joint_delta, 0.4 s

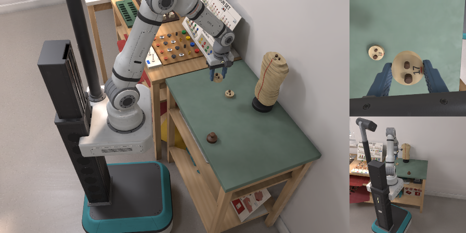R joints -23 20 116 0 44 99, 480 175 175, 0 0 -100, -97 -24 0, 47. Torso joints 486. Base. Camera 183 -897 1156, 6 65 -76, 100 -8 1

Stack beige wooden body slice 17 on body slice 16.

R542523330502648447489 B500500500
